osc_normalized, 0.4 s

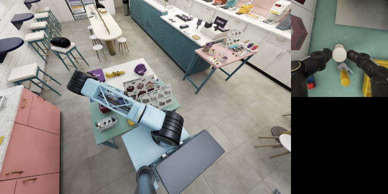R 578 2 101, 0 -32 -95, -100 2 0, 26, tips 0 -26 176, 30 122 160, 0 24 178, -30 124 157. Base. Camera 0 168 1164, 47 -28 -84, -51 -86 0

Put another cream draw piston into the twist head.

[0.000, 0.000, 0.000, 0.000, 0.000, 0.000, 0.92, 0.000, 0.146, -0.072, 0.000, -0.060, 0.053, 0.000, -0.229, -0.126, 0.000, -0.052, 0.042, 0.000, 0.000, 0.000]
